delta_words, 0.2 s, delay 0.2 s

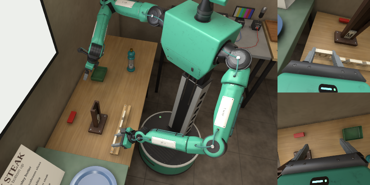R -286 1027 1026, -34 94 7, 17 -1 98, 110. L -87 1180 615, -76 64 15, 19 0 98, 55. Base. Camera 1281, 3 77 64, 100 -5 0

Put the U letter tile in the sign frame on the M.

R right 0 L left 25 up 71 away 57 tipaway 0 close 11 B500500500
